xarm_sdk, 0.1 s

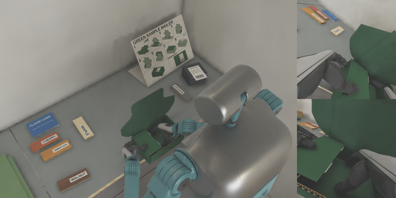R 394 -2 840, 7 41 -91, 100 -5 5, 72, tips 15 4 125, 21 90 126, 4 91 125. L 408 115 891, 25 -90 -35, -81 -39 43, 72, tips 16 -4 124, 21 -91 126, 4 -90 126. Base. Camera -261 593 2181, 51 -41 -75, -62 -79 1
right.set_servo_cartesian([394.4, -1.9, 839.9, 176.7, -24.3, 88.4])
right.set_gripper_position(635)
right.move_thumb(15.3, 4.0, 124.6)
right.move_index(21.4, 90.2, 125.6)
right.move_middle(4.3, 91.4, 125.1)
left.set_servo_cartesian([407.5, 115.5, 891.4, 128.7, -56.2, -18.0])
left.set_gripper_position(638)
left.move_thumb(15.7, -3.6, 124.4)
left.move_index(21.1, -91.2, 125.8)
left.move_middle(4.1, -90.2, 125.6)
base.move(0.0, 0.0, 0.0)

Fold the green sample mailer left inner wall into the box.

right.set_servo_cartesian([392.7, -0.7, 864.5, 176.6, -24.0, 88.2])
right.set_gripper_position(656)
right.move_thumb(12.2, 3.0, 124.3)
right.move_index(21.4, 89.5, 125.5)
right.move_middle(3.2, 94.5, 125.4)
left.set_servo_cartesian([408.6, 115.2, 889.6, 128.9, -56.3, -18.5])
left.set_gripper_position(500)
left.move_thumb(11.1, -8.0, 123.8)
left.move_index(21.1, -90.0, 126.1)
left.move_middle(4.1, -90.0, 125.6)
base.move(0.2, 0.0, 0.0)
